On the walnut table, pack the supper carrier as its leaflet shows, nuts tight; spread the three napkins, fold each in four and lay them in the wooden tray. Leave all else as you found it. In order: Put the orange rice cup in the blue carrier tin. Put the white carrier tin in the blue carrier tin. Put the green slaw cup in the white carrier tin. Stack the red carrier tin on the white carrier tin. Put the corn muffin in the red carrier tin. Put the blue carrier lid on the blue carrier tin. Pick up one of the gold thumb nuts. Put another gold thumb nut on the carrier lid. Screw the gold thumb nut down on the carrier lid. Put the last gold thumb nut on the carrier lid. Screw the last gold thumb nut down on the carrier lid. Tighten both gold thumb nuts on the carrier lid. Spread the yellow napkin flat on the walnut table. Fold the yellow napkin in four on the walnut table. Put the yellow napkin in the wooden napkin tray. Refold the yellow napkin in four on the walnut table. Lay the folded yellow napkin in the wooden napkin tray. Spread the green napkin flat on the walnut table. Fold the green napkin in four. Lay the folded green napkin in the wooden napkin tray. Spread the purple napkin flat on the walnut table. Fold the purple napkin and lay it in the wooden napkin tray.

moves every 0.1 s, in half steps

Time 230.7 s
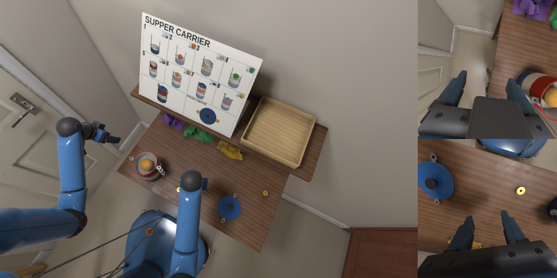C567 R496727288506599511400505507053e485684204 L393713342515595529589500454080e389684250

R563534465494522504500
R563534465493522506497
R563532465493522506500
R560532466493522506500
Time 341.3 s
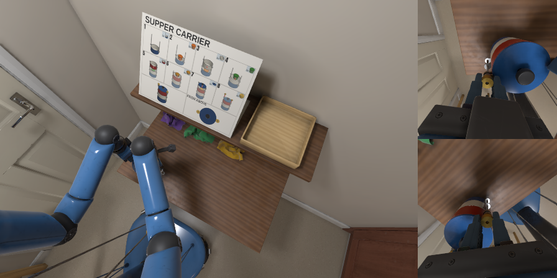C567 R449716308500600499554500416023e473665232 L417717318500600500574500433022e389673245

R500500500500588500500
R500500500500588500500
R500500500501590498500
R500500500501590498500
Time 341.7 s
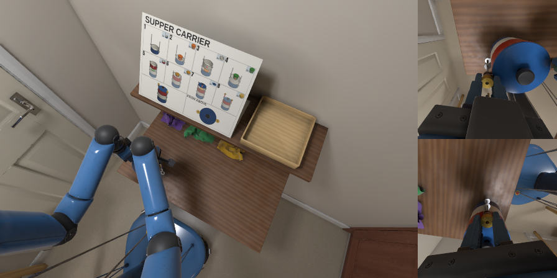C567 R449716308500600500480500402023e473665232 L417717318500600500574500433022e389673245

R500500500500588500500
R500500500500588500500
R500500500500590500500
R500500500500590500500
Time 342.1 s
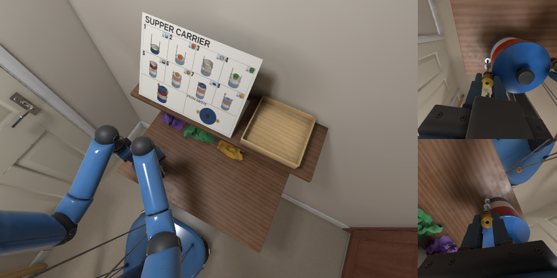C567 R449716308500600500423500436023e473665232 L417717318500600500574500433022e389673245

R500500500500588500500
R500500500500588500500
R500500500500588500500
R500500500500590500500
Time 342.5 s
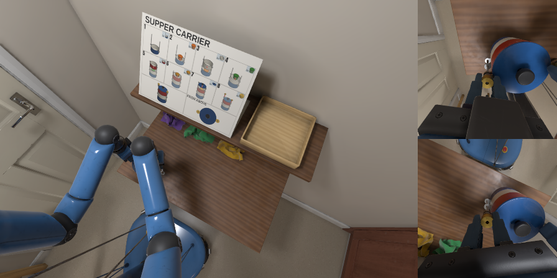C567 R449716308500600500400500498023e474665232 L417717318500600500574500433022e389673245

R500500500500590500500
R500500500500582500500
R500500500500550500500
R500500500500518500500
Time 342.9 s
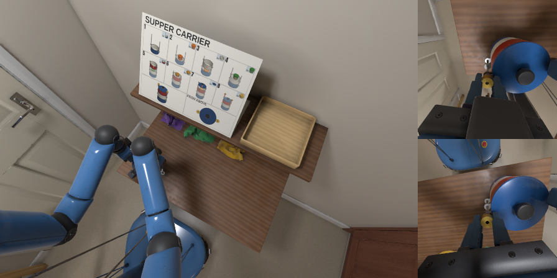C567 R449716308500600500411500545023e474665232 L417717318500600500574500433022e389673245

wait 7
R500500500500500500511
hold
hold
hold
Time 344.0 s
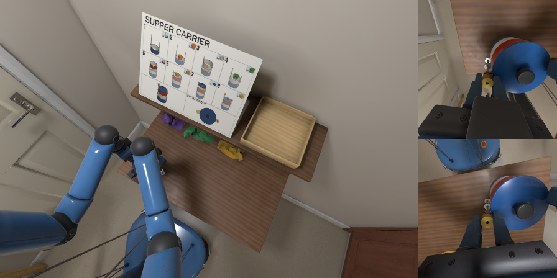C567 R449716308500600500411500546033e474665232 L417717318500600500574500433022e389673245

hold
hold
R500498500500482500500
R500498500500442500500
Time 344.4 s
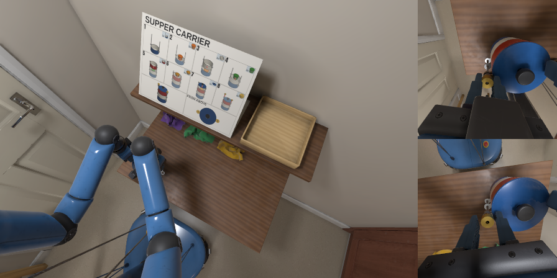C567 R449716308500600500406500535034e474665232 L417717318500600500574500433022e389673245

R500500500500412500500
R500500500500402500500
R500500500500400500500
R500500500500400500500
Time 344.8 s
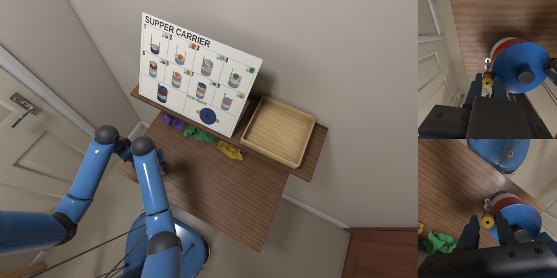C567 R449716308500600500408500462034e474665232 L417717318500600500574500433022e389673245

R498500499500402500500
R498498499500402500500
R500498500502402501500
R500500500502402501500
